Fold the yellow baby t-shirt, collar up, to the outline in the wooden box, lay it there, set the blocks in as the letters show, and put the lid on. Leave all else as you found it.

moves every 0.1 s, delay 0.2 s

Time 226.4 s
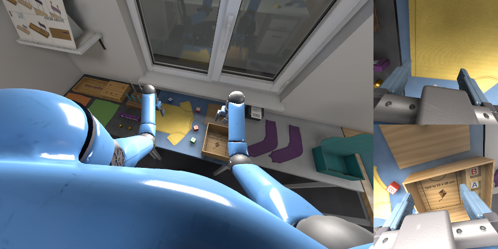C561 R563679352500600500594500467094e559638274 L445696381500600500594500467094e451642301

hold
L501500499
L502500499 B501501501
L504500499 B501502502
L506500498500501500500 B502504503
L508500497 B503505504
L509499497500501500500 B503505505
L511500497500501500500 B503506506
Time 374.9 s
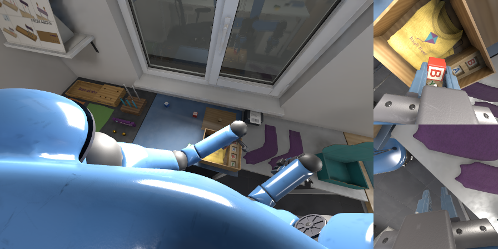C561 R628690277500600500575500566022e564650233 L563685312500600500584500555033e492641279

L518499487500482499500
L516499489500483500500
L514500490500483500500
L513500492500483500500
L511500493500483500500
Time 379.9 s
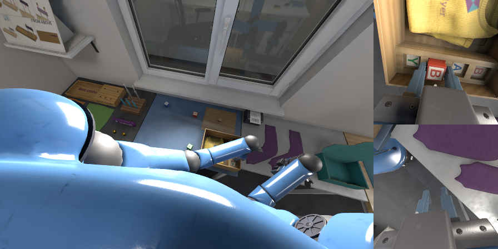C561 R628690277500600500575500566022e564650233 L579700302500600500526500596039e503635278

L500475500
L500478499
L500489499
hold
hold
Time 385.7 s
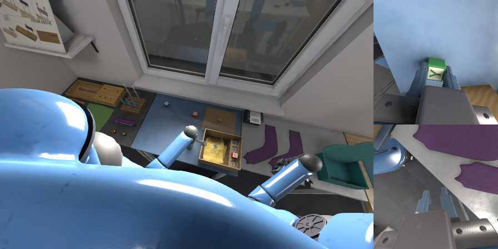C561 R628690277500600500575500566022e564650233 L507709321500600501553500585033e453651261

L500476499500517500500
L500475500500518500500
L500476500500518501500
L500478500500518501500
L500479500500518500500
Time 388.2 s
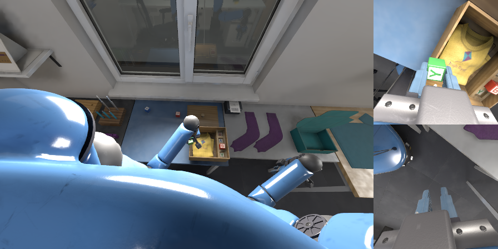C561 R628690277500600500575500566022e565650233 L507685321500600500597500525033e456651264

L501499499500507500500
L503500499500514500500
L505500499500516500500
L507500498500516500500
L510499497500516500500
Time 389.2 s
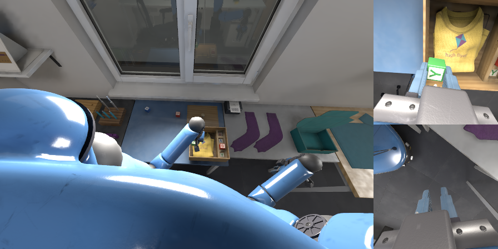C561 R628690277500600500575500566022e564650233 L515685319500600500597500478033e459651267

L521500493500516500500
L523499493500516500500
L524499492499516500500
L525500492499516499500
L525500492500516499500
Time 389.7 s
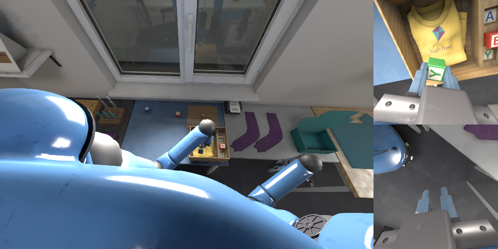C561 R628690277500600500575500566022e564650233 L526685315500600500587500451033e464650269

L525499493500516500500
L525499493500516500500
L525500492500516500500
L524500492500516500500
L523499493500516499500
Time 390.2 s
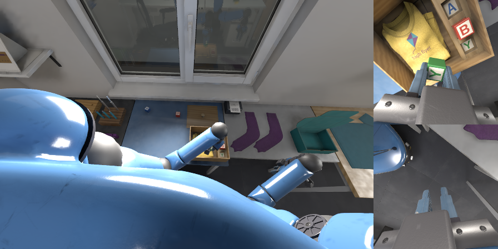C561 R628690277500600500575500566022e564650233 L541685311500600500566500425033e474648273

L521499493500516499500
L520499494500516500500
L519500494500516500500
L518500495500517500500
L515499495500517500500
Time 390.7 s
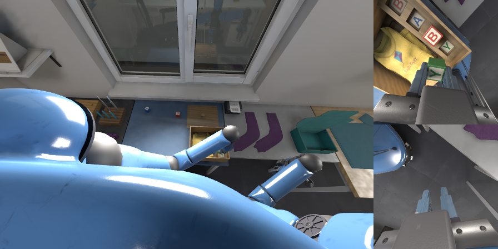C561 R628690277500600500575500566022e564650233 L552685307500600500543500410033e481646275

L513499496500516500500
L511500497500516499500
L508500497500516499500
L505499498500516500500
L503499499500515500500
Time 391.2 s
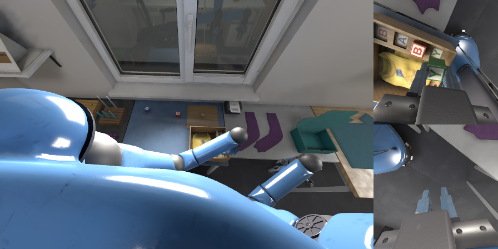C561 R628690277500600500575500566022e564650233 L559685305500600500512500401033e487644276

L501500500500509500500
L500500500
hold
hold
L499507500
L499515500
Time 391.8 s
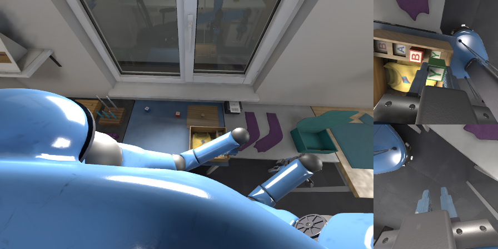C561 R628690277500600500575500566022e564650233 L561685305500600500495500400033e488643276

L499520500
L499521501
L499517500
L499512500
L499507500
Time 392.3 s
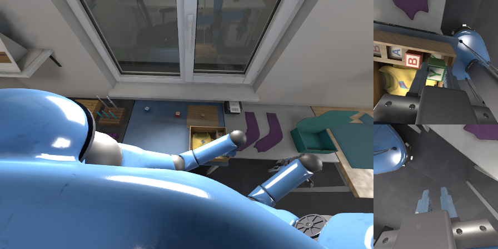C561 R628690277500600500575500566022e564650233 L560693305500600500495500400033e487644275

hold
hold
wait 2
L501501500
L501502500
L500503499
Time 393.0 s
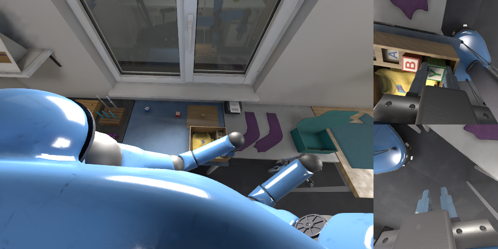C561 R628690277500600500575500566022e564650233 L560697305500600500495500400033e486644275

L500504499
L500504500
L500504500
L500503500
L500503500
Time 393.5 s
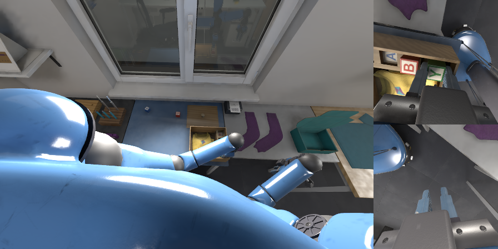C561 R628690277500600500575500566022e564650233 L560699305500600500495500400033e486644275

L499502500
L499501500
L500501500
L500501500
hold
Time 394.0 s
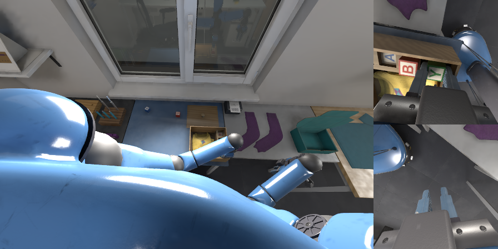C561 R628690277500600500575500566022e564650233 L560700305500600500495500400033e486644275

hold
L500501500500500500510
L500501500500500500505
hold
hold
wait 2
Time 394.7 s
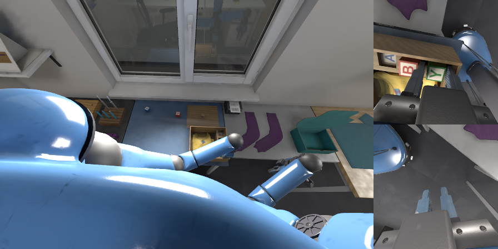C561 R628690277500600500575500566022e564650233 L560701305500600500495500400043e486644275

hold
L500499500
L500495500
L500488500
L500481500
L500475500
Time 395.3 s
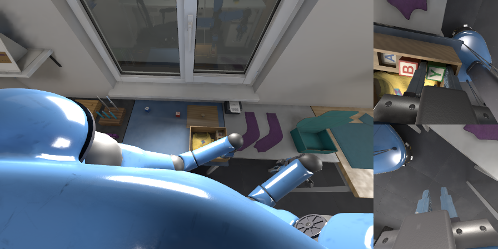C561 R628690277500600500575500566022e564650233 L560700305500600500495500400038e486644275

L500478500
L500489500
hold
hold
L498499501500498500503
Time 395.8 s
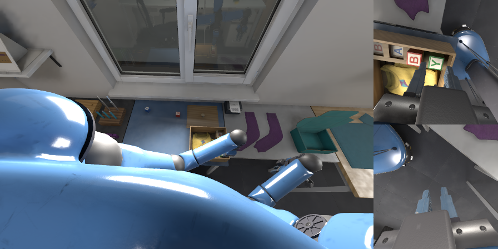C561 R628690277500600500575500566022e564650233 L560690305500600500495500400038e487644275

L496498502500495500500
L493499504500493500500
L491500506500493500500
L488500508500494500500
L485499511500494500500
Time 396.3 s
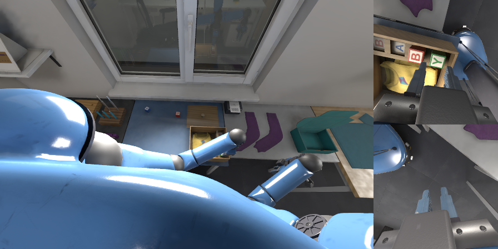C561 R628690277500600500575500566022e564650233 L559690306500600500502500400040e486644275

L481500513500493500500
L479500514500493500500
L476500516500494501500
L474500518500494501503
L472500519500493500500
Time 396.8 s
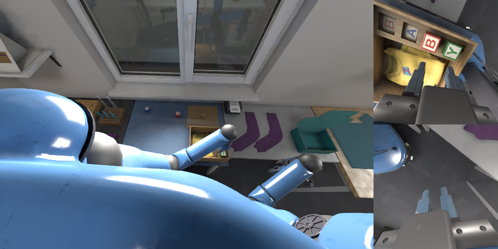C561 R628690277500600500575500566022e564650233 L549690313500600500515500401041e478647276

L470500520500493500500
L468499522500494500500
L467499523500494500500
L465500524500493501500
L464500525501493501500
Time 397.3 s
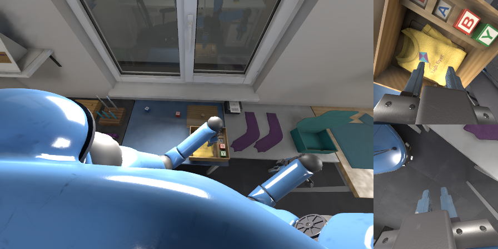C561 R628690277500600500575500566022e564650233 L532690324500600499527499404044e470649276

L463500526501494500500
L462500527500494500503
L460500527500493501500
L460500528500493501500
L460500528501494500500
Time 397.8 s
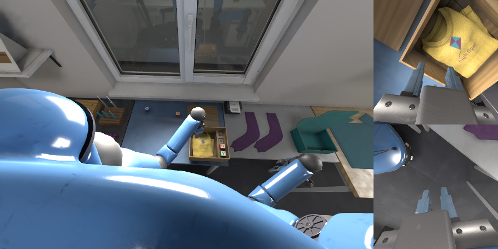C561 R628690277500600500575500566022e564650233 L514690337500600499538499407044e465649276

L459500528501494500504
L459500528500493501500
L459499529500493501500
L459499530501494500500
L459500529500494500500
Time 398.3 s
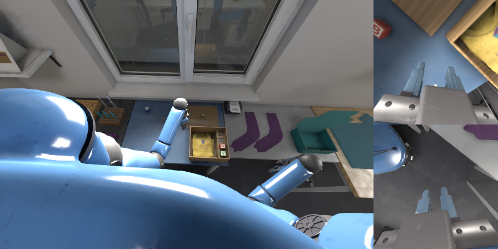C561 R628690277500600500575500566022e564650233 L489690354500600499551499414044e461648282

L459500528500493501500
L460499528501493501500
L461499528501494501500
L461499527500494501500
L462500526500493500500
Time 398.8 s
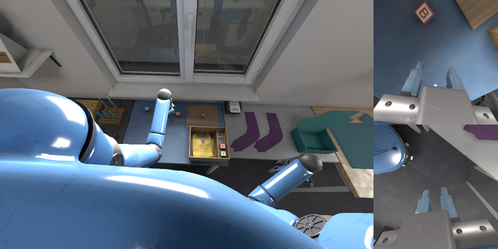C561 R628690277500600500575500566022e564650233 L468690368500600500560500420048e458646291

L463500526501493500500
L465499525501494501500
L467499523500494501500
L468500522500493500500
L469501521500493500500
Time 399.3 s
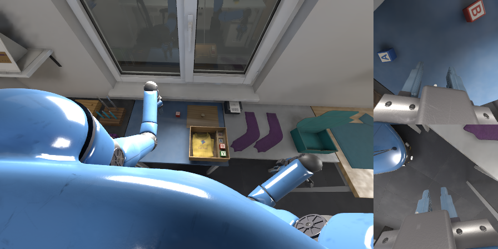C561 R628690277500600500575500566022e564650233 L447690383500600500569500428048e452641304

L472503519500494500500
L474504518501494500500
L476504517501493501500
L478504515500493501500
L481504513500494500500
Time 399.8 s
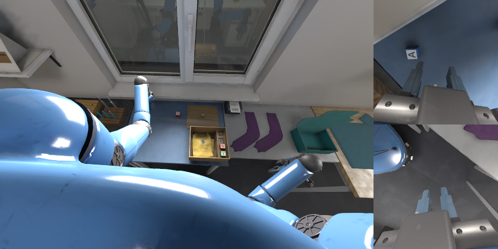C561 R628690277500600500575500566022e564650233 L431691394501600500578499437048e445633315

L483504512501494500500
L487505510501493500500
L489505507500493500500
L493505504500493500500
L496504503500494501500
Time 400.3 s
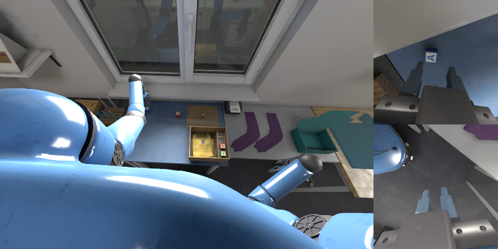C561 R628690277500600500575500566022e564650233 L420694402500600500586500449048e439624325

L498505501
L499504501501499500500
L500505500
L500505500
hold
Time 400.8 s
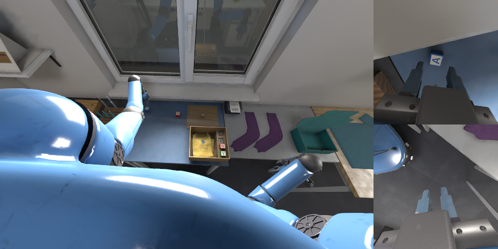C561 R628690277500600500575500566022e564650233 L419697403500600500589500455048e438622327

hold
hold
R500502500 L500502499
R500508500e500509500 L500508499e500508500
R500515500e500517500 L500515500e500516500
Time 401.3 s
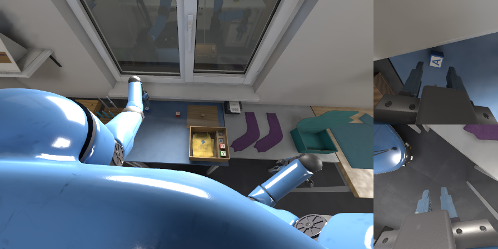C561 R628690277500600500575500566022e564650233 L419699403500600500589500455048e438622327

R500517500e500519500 L500517500e500519500
R500512500e500514500 L500512501e500514500
hold
hold
hold
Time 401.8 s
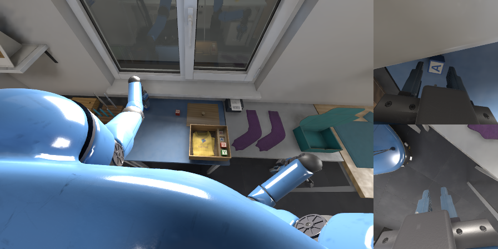C561 R628690277500600500575500566022e564650232 L419698403500600500589500455048e438621327

hold
hold
L500507498500501500500
L500513497500502500500
L500515497
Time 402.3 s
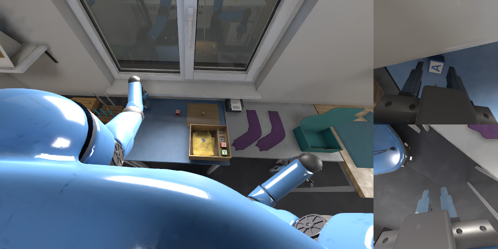C561 R628690277500600500575500566022e564650233 L419699403500600500589500455048e438622327

L499512499500500500492
L500508499
L500503500
L500501500
hold
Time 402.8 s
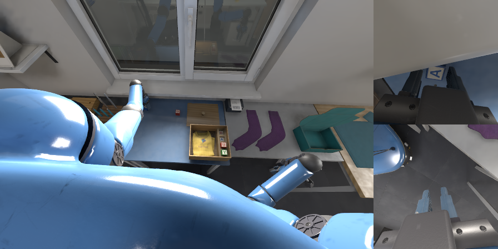C561 R628690277500600500575500566022e564650233 L419705402500600500589500454042e437620328

hold
L500500500500500500492
hold
L500500500500500500492
hold
L500500499500500500492
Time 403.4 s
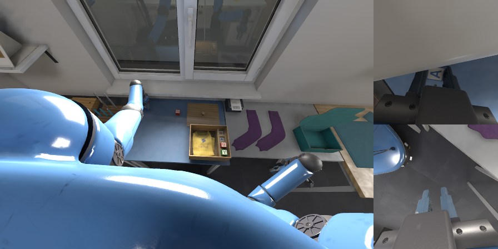C561 R628690277500600500575500566022e564650233 L419705402500600500589500454034e437620329

hold
hold
L500500500
hold
hold
L500497500
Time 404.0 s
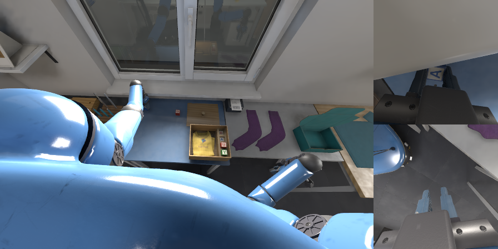C561 R628690277500600500575500566022e564650233 L419705402500600500589500454033e437620329

L500494500
L500491500
L500489500
L500489499500502500500
L500488499500504500500
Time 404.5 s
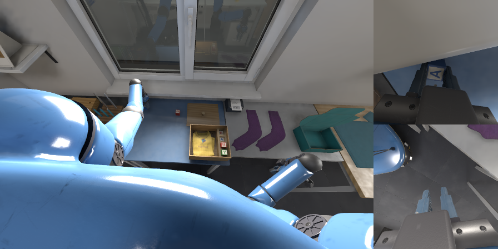C561 R628690277500600500575500566022e564650233 L419702402500600500589500454033e438622327

L500486500500505500500
L500486501499505500500
L500486500499506500500
L501485500500506500500
L502484498500506500500
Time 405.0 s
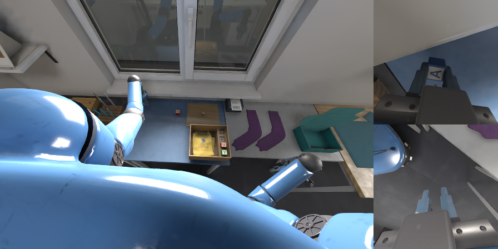C561 R628690277500600500575500566022e564650233 L419694402500600500584500445033e438623325

L505484498500506500500
L508485497500505500500
L511486496500505500500
L514487494500506500500
L517487493500506500500
